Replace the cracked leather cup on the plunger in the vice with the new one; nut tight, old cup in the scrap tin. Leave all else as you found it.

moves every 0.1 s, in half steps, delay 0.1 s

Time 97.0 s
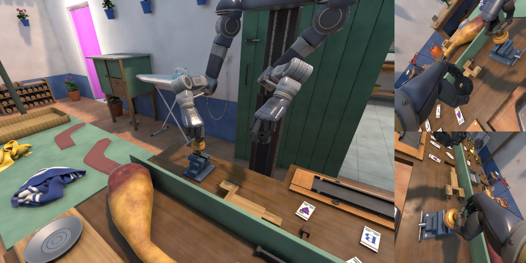C528 R496595420500600500530500405005t518532606i518560608m506545562r490543556l478542551e513560511 L553579396500600500584500554052t515487624i524421626m506420625r490457556l478458551e587548480

R502502506500604500500
R502502506500600500500
R504502505500596500500
R504502505500594500500e509500489
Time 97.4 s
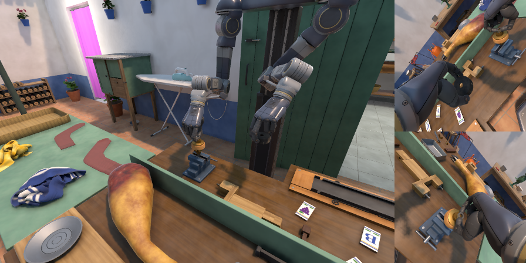C528 R496595420500600500456500410005t518533606i518560608m506545562r490543556l478542551e532565514 L554579396500600500584500554052t515487624i524421626m506420625r490457556l478458551e587548480

R504502505500592500500
R505502503500594500500
R505502503500600500500
R505502503500604500500
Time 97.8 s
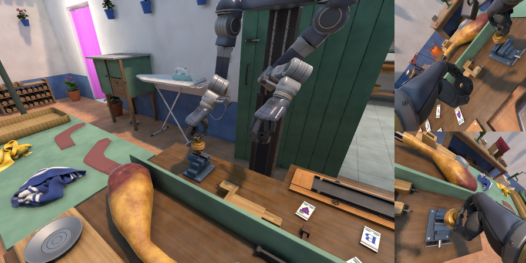C528 R496595421500600500408500461005t518533606i518560608m506545562r490543556l478542551e529564510 L553579396500600500584500554052t515487624i524421626m506420625r490457556l478458551e587548480

R507502502502604499500
R506500500502586499500
R506500500500556500500
R506500500500536500500
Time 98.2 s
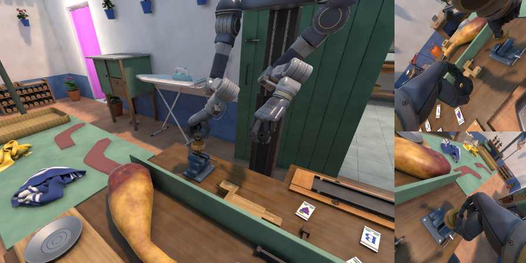C528 R496595421499600500404499527005t518533606i518560608m506545562r490543556l478542551e520559492 L553579396500600500584500554052t515487624i524421626m506420625r490457556l478458551e587548480

R506500500499530498500
R506500500499530498500
R506500500502530499500
R504500499500528500500e523494472
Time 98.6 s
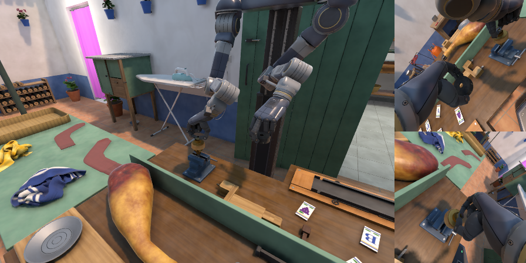C528 R497595421499600500413500549005t518533606i518560608m506545562r490543556l478542551e519557485 L553579396500600500584500554052t515487624i524421626m506420625r490457556l478458551e587548480

R504500499499524498500t499504498i501493497e541500477
Rt500501500i500499500
R503502500500484500500t500498500i500501500
R501502502500442500500t500497500i500502500
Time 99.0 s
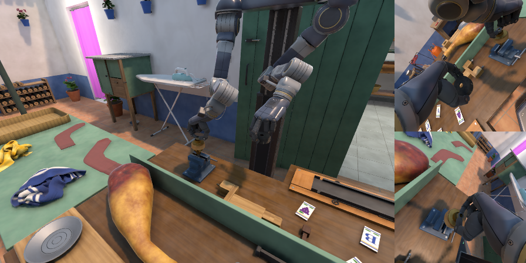C528 R497595421500600500419500559005t518532606i518561608m506545562r490543556l478542551e525557481 L553579396500600500584500554052t515487624i524421626m506420625r490457556l478458551e587548480

R500500503500410500500t500495501i500503499
R500498503500400500500t500496500i500505499m500499502r500499502l500499501 Lt499488499
R500498503500398500500t500498500m500499506r500498503l501498503
R501498502498398501500m500499508r500498506l501498506
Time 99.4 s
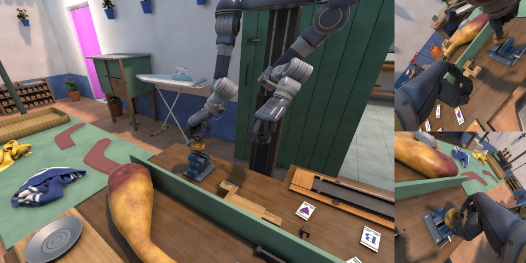C528 R496595421501600500400501497012t518527607i518566607m506544564r490543557l478541552e526562496 L553579396500600500584500554052t514487624i524421626m506420625r490457556l478458551e587548480

R500498500498400501500m500499507r500500504l500500504
R499498498498404501500m500500505r500499503l500500502
R499498498498408501500i500499500m500501503r500500502l500500502
R498498501500412500500m500501502r500500502 Lt502487499
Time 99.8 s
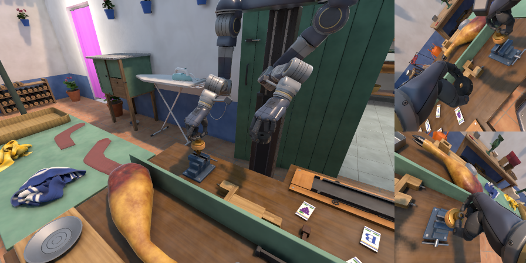C528 R496595421500600500429500430013t518527607i518567607m506543573r490541562l478540556e534565511 L553579396500600500584500554052t514487624i524421626m506420625r490457556l478458551e587548480

R498500501500412500500r500500502
R499498498498408501500r500500502l501500501
R502498499498404501500
R502498499500402500500r500499501
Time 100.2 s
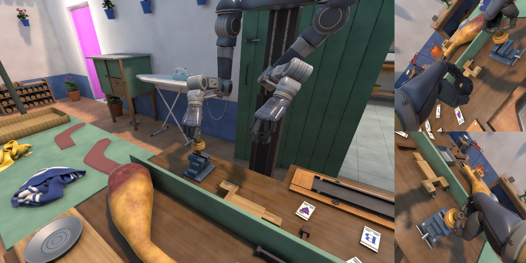C528 R496595420500600500490500401013t518527607i518566607m506544574r490541565l479540558e534565511 L553579396500600500584500554052t515487624i524421626m506420625r490457556l478458551e587548480

R502498499500398500500r500499501l500499501
R504498499500398500500
R504498499500398500500
R504498499500398500500
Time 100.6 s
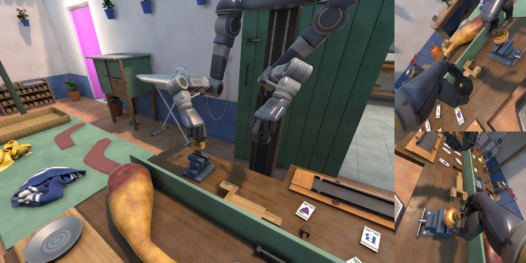C528 R496595420499600500561500421013t518527607i518566607m506544574r490540566l478539559e519562502 L553579396500600500584500554052t515487624i524421626m506420625r490457556l478458551e587548480

R504498499500398500500
R506498500500398500500
R506498500500400500500
R506498500500400500500
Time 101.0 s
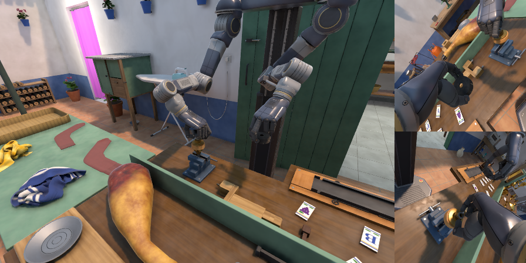C528 R496595419500600500599500487013t518527607i518566607m506544574r490540566l478539559e503552489 L553579396500600500584500554052t515487624i524421626m506420625r490457556l478458551e587548480

R504498502500402500500t500503500i500498501
R504498502500434500500t500505500i500496501
R504498502500474500500i500495500
R503498503500494500500t500503500i501494500
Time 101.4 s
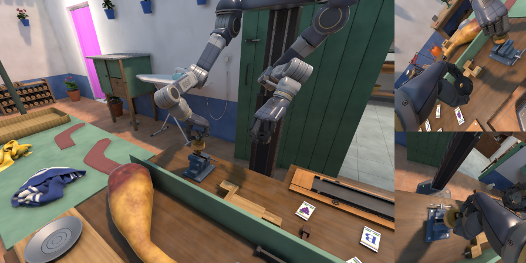C528 R497595419500600500590500544008t518531607i518564608m506544574r490540566l478539559e498541475 L553579396500600500584500554052t515487624i524421626m506420625r490457556l478458551e587548481

Rt500498500i501494500
Rt500498499i500499499
Rt500503498i500496497m500500499r500500498l501500499
R500500500498504501500t500508496i501493495m500500497r500500497l501500497
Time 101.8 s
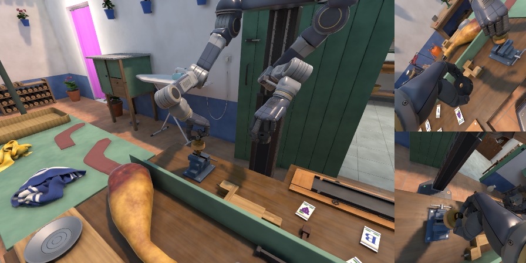C528 R497594420500600500589500545007t518530606i518560608m506544574r490540566l478539559e498541475 L553579396500600500584500554052t515487624i524421626m506420625r490457556l478458551e587548481

R500500500498534501500t501509496i502491495r500500497
R500498500500574500500t501509496i502489495m500500497r500500497l501500497
R498498501500596500500m500500497r500500497
R498500501500602500500m500500497r500500497l501500498
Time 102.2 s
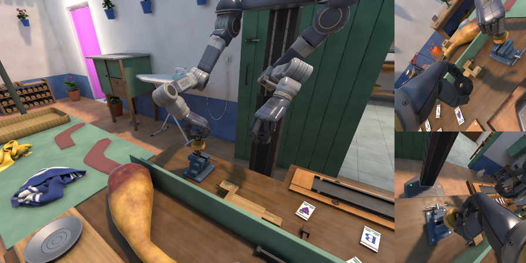C528 R497594419500600500600500509005t518532606i518560608m506544570r490540562l479539556e499545480 L553579396500600500584500554052t515487624i524421626m506420625r490457556l478458551e587548480

R500500503500602500500m500500497r500500497l500500498
R500500503500602500500
R500500503500600500500m500500497r500501497l500501498
R501500504500600500500
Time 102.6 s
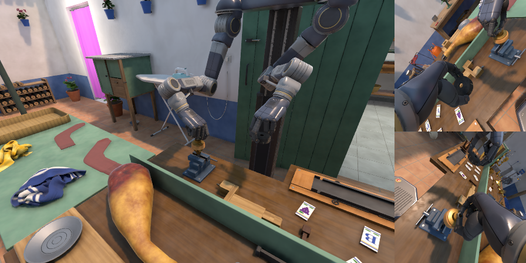C528 R496594419500600500577500437004t518532606i518560608m506544567r490540559l479539553e510557495 L553579396500600500584500554052t515487624i524421626m506420625r490457556l478458551e587548480

R501500504500600500500m500500497
R501500504500600500500m500501498r499501499l500501499
R504500505500602500500
R504500505500600500500
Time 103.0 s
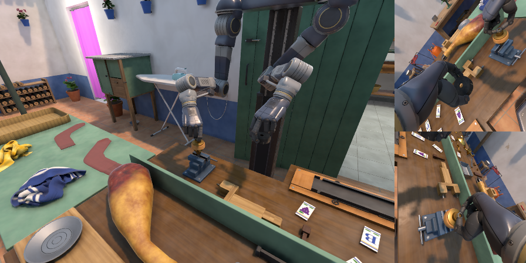C528 R496595420500600500511500401005t518533606i518560608m506545563r490541557l479541552e528564506 L553579396500600500584500554052t515487624i524421626m506420625r490457556l478458551e587548480

R504500505500596500500r500502499l500501499
R505500503500590500500
R505500503500588500500
R505502503500590500500
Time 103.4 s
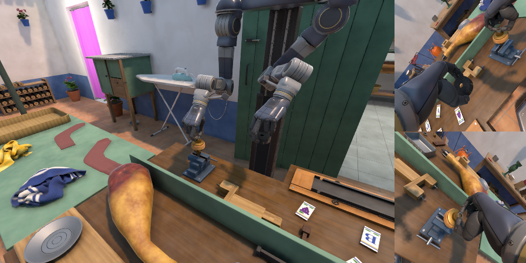C528 R496595421500600500443500418005t518533606i518560608m506545563r490543556l478542551e537565513 L553579396500600500584500554052t515487624i524421626m506420625r490457556l478458551e587548480

R507502502503594500500
R506502500502598499500
R506502500500600500500
R506502500500600500500e458480412
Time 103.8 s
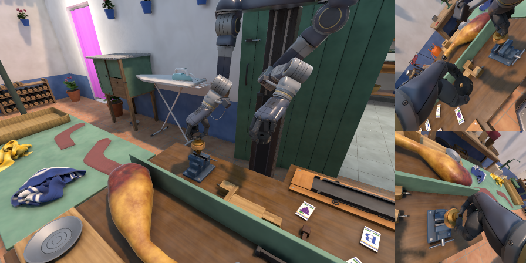C528 R496595421500600499403500477005t518533606i518560608m506545563r490543556l478542551e531564505 L553579396500600500584500554052t515487624i524421626m506420625r490457556l478458551e587548480

R504502499502602499500
R504500499502602499500
R504500499502586499500t501505498i502493497
R504500499502548499500t500501500i500499500
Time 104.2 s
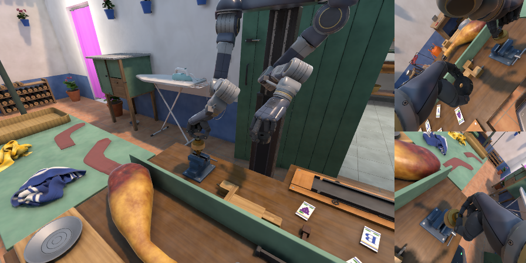C528 R497595421499600499414500550005t517533606i518560608m506545563r490543556l478542551e525559486 L554579396500600500584500554052t515487624i524421626m506420625r490457556l478458551e587548480

R503500500502498499500t501499500i500501500e507500496
R501500502500446497500t500497500i499503500
R500500503499414498500t500495501i499504499
R500500503500402500500t500494501i499505499m500500502r500499501l500499501
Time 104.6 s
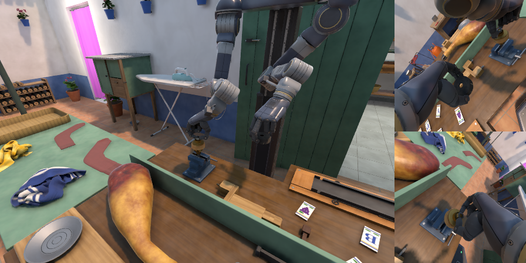C528 R497595421500600500407500537008t517530606i518563609m506545563r490543556l478542551e526559485 L553579396500600500584500554052t515487624i524421626m506420625r490457556l478458551e587548480

R501500502501400502500t500498500m500499505r500499502
R500500500500400500500m500500506r500498506l501498505
R500500500500402500500m500500506r500499504l501499504
R500500500498406501500i500499500m500500505
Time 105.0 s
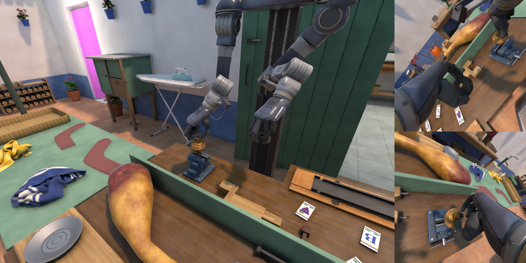C528 R496595421501600500407501463013t517527607i517567608m506544569r490541560l478540554e531564504 L553579396500600500584500554052t515487624i524421626m506420625r490457556l478458551e587548480

R500500500498408501500m500499504r500500502l501499503
R500498500500408500500
R500498500500408500500m500500502r500500502
R499500498500408500500r500500502l500500502
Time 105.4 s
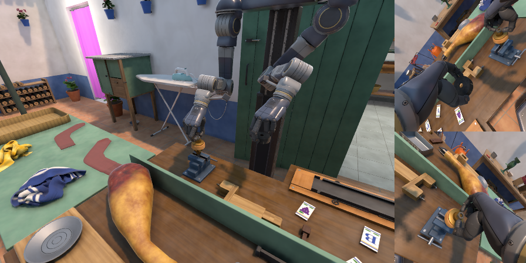C528 R496595421500600501453501412012t517527607i517566608m506543573r490541563l479539557e536565513 L553579396500600500584500554052t515487624i524421626m506420625r490457556l478458551e587548480

R499500498500406500500r500500502
R502498499500402500500r500500502
R504498499498400501500
R504498499500400500500
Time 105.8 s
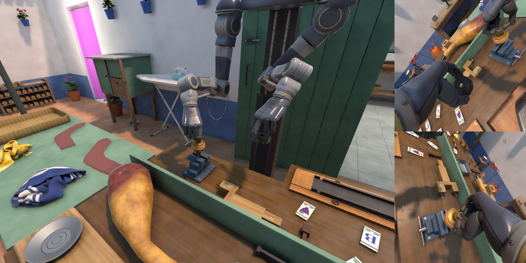C528 R496595420499600501524501403012t517528607i517566608m506544574r490541565l479539559e529564507 L553579396500600500584500554052t515487624i524421626m506420625r490457556l478458551e587548480

R504498499500400500500
R504498499500400500500
R504500499500400500500
R504500499500400500500 Lt502488499i500506499m500505500
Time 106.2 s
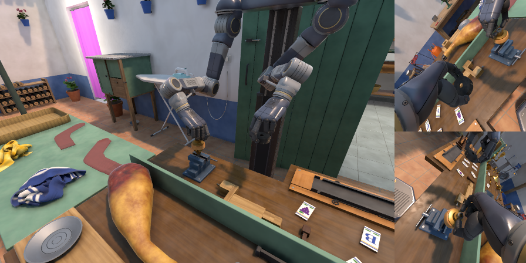C528 R496595419499600500584501446012t517528607i517566608m506544574r490541566l479539559e513558496 L553579396500600500584500554052t515487624i524421626m506420625r490457556l478458551e587548480

R504498502500400500500
R504498502500400500500
R506498500500404500500t500503500i500497500
R504498502500436500500t500505500i500495500
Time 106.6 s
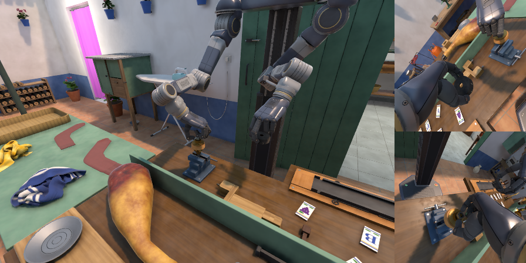C528 R496595419500600500598500520012t517528607i517566608m506544574r490541566l479539559e501547481 L553579396500600500584500554052t516487624i524421625m506420626r490457556l478458551e587548480

R503498500500474500500i501495500
Ri501495500
R503500503i500499500
Rt500499499i500497498m500500499
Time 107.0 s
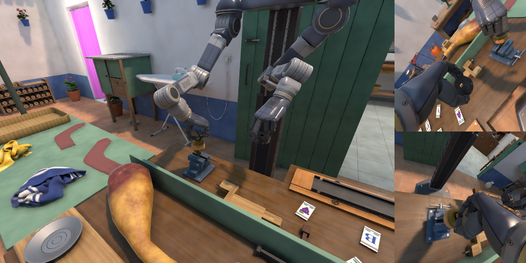C528 R497595419500600500592500539006t517532607i518561609m506544574r490541566l479539559e499542476 L553579396500600500584500554052t516487624i524421625m506420626r490457556l478458551e587548481

Rt501504497i501494496m500500497r500500498l500501498
Rt502508496i502491495r500500497l501500497
Rm500500497r500500497l501500497
R501498502500516500500t501509496i502490495m500500497r500500497l501500497
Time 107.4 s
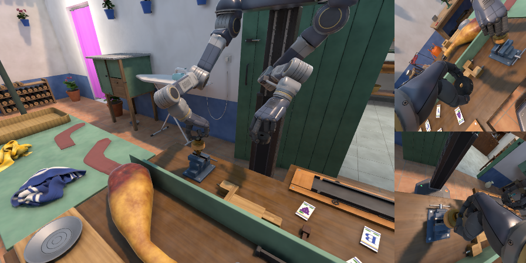C528 R497595419500600500592500539005t518532606i518560607m507544572r490541563l479539557e499543476 L553579396500600500584500554052t516487624i524421625m506420626r490457556l478458551e587548480

R498498501500554500500m500500497r500500497
R498498501500586500500m500500497r500500497l500500498
R500500503500598500500m500500497r500500497l500500498e530552569
R500500503500600500500
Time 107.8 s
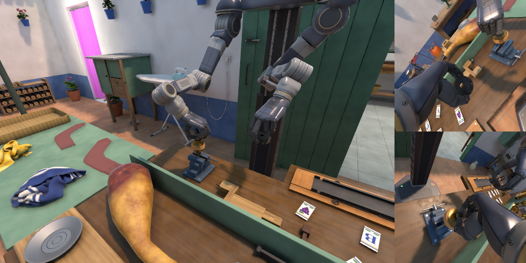C528 R496595419500600500600500494004t518533606i519561608m507544568r490541560l479539554e502548482 L553579396500600500584500554052t516487624i524421625m506420626r490457556l478458551e587548480

R500500503500600500500i501489495m500500497r500501498l500501498
R501500504500600500500
R501500504498600501500
R501500504500598500500m500501498r499501499l500501499 Lt500488499m500506499
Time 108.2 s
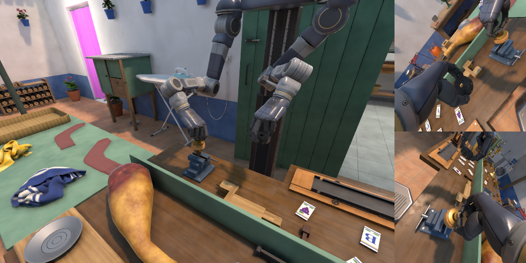C528 R496595420500600500567500426004t518533606i518561608m507544564r491541557l479540552e514559497 L553579396500600500584500554052t516487624i524421625m506420626r490457556l478458551e587548480

R501500504500598500500
R503500503501598502500
R504500505501598502500r500501499l500501500
R504500505500594500500
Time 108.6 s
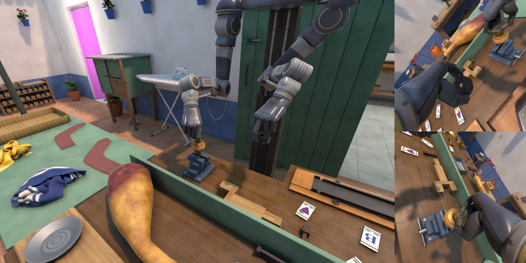C528 R496595420500600500498500400005t518533606i518560608m507545563r490542557l478541551e530564508 L553579396500600500584500554052t515487624i524421625m506420626r490457556l478458551e587548480

R505500503500592500500
R505500503501590502500
R505500503501590502500
R507500502500590500500
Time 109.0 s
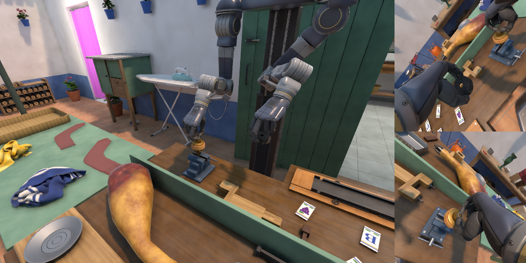C528 R496595421500600500434500425005t518533606i518560608m507545563r490543556l478542551e536565513 L553579396500600500584500554052t515487624i524421625m506420626r490457556l478458551e587548480

R506500500500594500500
R506500500501598502500
R506500500501600502500
R504500499500600500500
